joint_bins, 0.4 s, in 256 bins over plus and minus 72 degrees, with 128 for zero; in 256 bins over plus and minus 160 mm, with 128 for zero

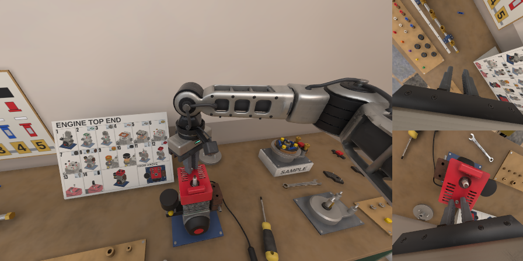R joints 95 23 -92 97 -86 89 -141, 430 -47 213, 0 0 -100, -58 82 0, 15. L joints 97 84 -76 96 -100 99 -126, 415 513 316, 23 18 -96, 70 -72 3, 24. Torso joints 450. Base. Camera 128 -14 542, 82 -13 -55, -16 -99 0

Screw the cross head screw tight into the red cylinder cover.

128 128 128 128 128 128 107 0 128 128 128 128 128 128 128 55 128 128 128 128
